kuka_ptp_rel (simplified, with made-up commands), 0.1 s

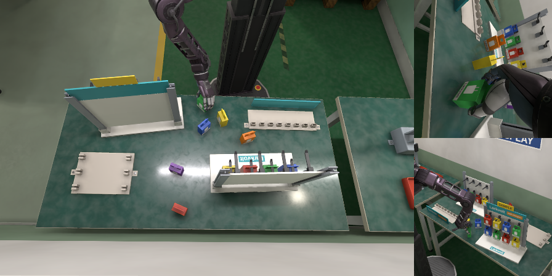R joints 34 63 -121 94 -53 -48 108, 264 -327 56, 20 -32 -93, 85 52 1, 64, tips 13 1 104, 18 78 105, 3 78 105, -10 78 102, -23 79 90. Torso joints 823. Base. Camera 746 -446 920, -33 11 -94, 20 98 4

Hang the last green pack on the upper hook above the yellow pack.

GRIP(53.1)
